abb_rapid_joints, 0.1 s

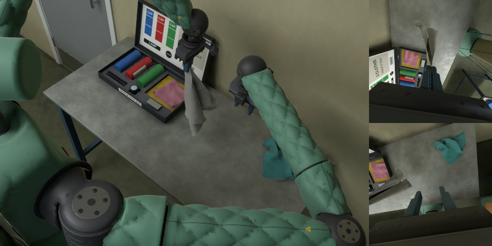R joints 84 57 -79 118 82 -90 61, 715 -252 405, 16 5 -99, 0 -100 -5, 44. L joints 140 4 -147 107 -40 48 144, 708 -2 437, 0 10 -100, -100 0 0, 2. Torso joints 881. Base. Camera -34 -569 1317, 49 37 -79, 64 -77 3
T_ROB_R: MoveAbsJ [83.7,56.6,-79.2,118.2,82.4,-89.7,61.2], vmax, fine, tool0;
T_ROB_R: g_MoveTo 44.2;
T_ROB_L: MoveAbsJ [139.9,3.7,-146.7,107.1,-39.6,48.5,144.4], vmax, fine, tool0;
T_ROB_L: g_MoveTo 1.8;
Set_torso [881.4];
Set_base [0.0,0.0,0.0];

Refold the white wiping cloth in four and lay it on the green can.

T_ROB_R: MoveAbsJ [82.3,58.5,-79.1,119.0,80.3,-86.1,51.8], vmax, fine, tool0;
T_ROB_L: g_MoveTo 3.9;
Set_base [0.0,0.1,0.0];
